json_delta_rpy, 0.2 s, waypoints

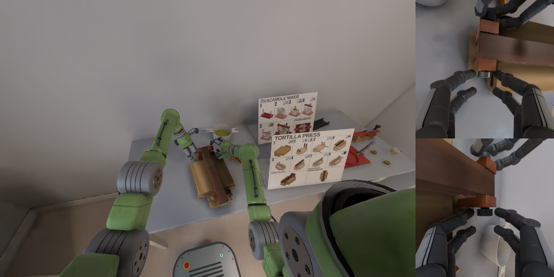R 604 -171 93, 70 40 -59, 61 8 79, 35, tips 19 -25 146, 18 25 146, -18 25 147, -18 -25 147. L 590 -41 93, -15 -33 -93, -97 -12 20, 31, tips 18 24 146, 18 -24 147, -18 -23 146, -18 23 146. Base. Camera 111 -18 730, 66 -15 -74, -22 -98 0

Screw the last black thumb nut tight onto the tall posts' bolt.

{"right": {"position": {"x": 0.1, "y": -0.4, "z": 0.1}, "rotation": {"roll": 0.8, "pitch": 1.4, "yaw": -0.5}, "grip": 0.21, "thumb": {"thumb_x": 0.0, "thumb_y": 4.0, "thumb_z": 0.0}, "index": {"index_x": 0.0, "index_y": -4.0, "index_z": 0.0}, "middle": {"middle_x": 0.0, "middle_y": -5.0, "middle_z": 0.0}, "ring": {"ring_x": 0.0, "ring_y": 5.0, "ring_z": 0.0}}, "left": {"position": {"x": 0.7, "y": 0.5, "z": 0.2}, "rotation": {"roll": 0.1, "pitch": -2.0, "yaw": -1.5}, "grip": 0.18, "thumb": {"thumb_x": 0.0, "thumb_y": -4.0, "thumb_z": 0.0}, "index": {"index_x": 0.0, "index_y": 5.0, "index_z": 0.0}, "middle": {"middle_x": 0.0, "middle_y": 4.0, "middle_z": 0.0}, "ring": {"ring_x": 0.0, "ring_y": -4.0, "ring_z": 0.0}}}
